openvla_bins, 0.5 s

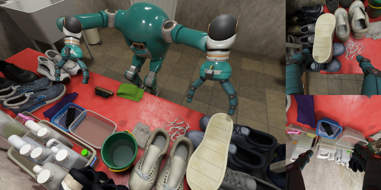R -322 -71 591, -8 99 11, 100 7 4, 105, tips 0 -62 145, 12 61 147, -12 60 147. L 230 30 454, 3 93 36, -76 -22 62, 120, tips 0 69 146, 12 -68 146, -12 -68 146. Camera 611, -2 -62 -78

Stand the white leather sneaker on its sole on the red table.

128 128 128 128 128 128 215 128 128 128 128 128 128 128 128 128 135 177 106 113 135 132 243 128 128 128 128 128 128 128 128 128
